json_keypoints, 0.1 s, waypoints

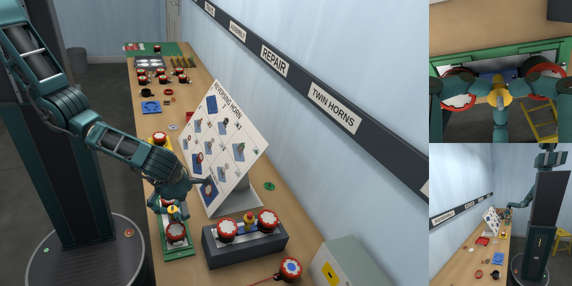R 327 356 53, 4 -5 -100, 78 -62 7, 24, tips 0 -20 136, 17 10 135, -18 10 136. Base. Camera 811 277 685, -74 29 -60, 30 95 8
{"arm": {"points": [321.3, 362.1, 172.6, 309.6, 369.8, 51.4, 343.7, 342.7, 54.3], "thumb": [0.0, -20.5, 135.5], "index": [16.5, 9.5, 134.9], "middle": [-18.0, 10.4, 136.1]}, "base": [0.0, 0.0, 0.000]}

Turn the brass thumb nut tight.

{"arm": {"points": [320.9, 363.0, 172.3, 314.3, 365.8, 51.7, 337.3, 348.1, 53.5], "thumb": [0.0, -10.6, 130.1], "index": [3.9, 1.9, 126.3], "middle": [-1.4, -0.6, 123.6]}, "base": [0.5, 0.0, -0.001]}
